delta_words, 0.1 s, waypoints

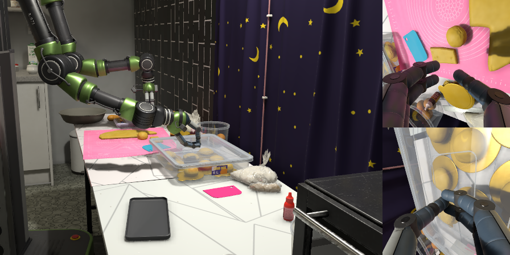R 27 394 1453, 63 74 24, -69 67 -27, 0, tips 0 -4 145, 12 2 145, -12 2 145. L -188 358 1865, 10 88 -46, -7 47 88, 20, tips 0 19 145, 12 -18 146, -12 -18 146. Base. Camera 1232, 0 22 97, 100 -1 0

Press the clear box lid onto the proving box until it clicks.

R left 3 down 8 tipaway 0t500501499i500502500m500502500 L right 2 down 1 tipaway 0 open 1t500500500i500500500m500500500 B500500500
